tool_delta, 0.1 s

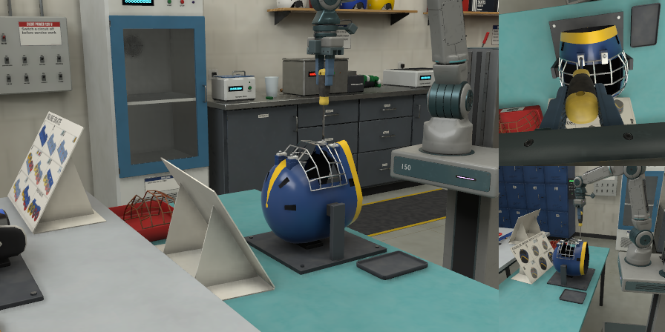R 210 115 1608, 0 100 0, 48 0 -88, 31. Base. Camera 1331, 0 22 98, 100 1 0

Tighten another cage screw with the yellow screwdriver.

R501500496500500455491 B500500500
